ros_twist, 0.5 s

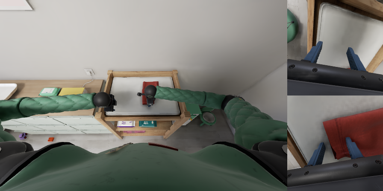R 550 -46 920, 14 1 -99, 99 6 14, 55. L 476 229 1011, 34 0 -94, 94 1 34, 65. Base. Head 0 56. Camera 133 2 1658, 55 0 -83, 0 -100 0

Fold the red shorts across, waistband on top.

right_twist: {linear: {x: 0.003, y: 0.000, z: -0.005}, angular: {x: 0.00, y: 0.08, z: 0.00}}
right_gripper: {position: 0.055}
left_twist: {linear: {x: 0.000, y: 0.000, z: 0.000}, angular: {x: 0.00, y: 0.00, z: 0.00}}
left_gripper: {position: 0.065}
cmd_vel: {linear: {x: 0.000, y: 0.000}, angular: {z: 0.000}}
head: {pan: 0.00, tilt: 0.00}
